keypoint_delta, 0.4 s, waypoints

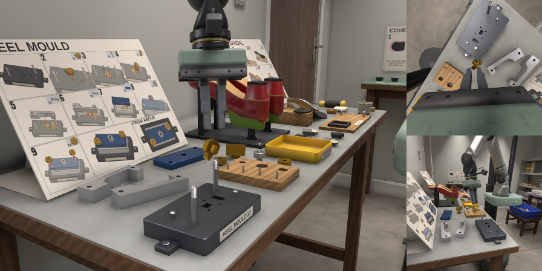R 18 134 633, 4 97 -23, -99 1 -14, 12. Camera 1060, 0 24 97, 100 1 0

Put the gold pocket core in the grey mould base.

R505498427473505575498505568
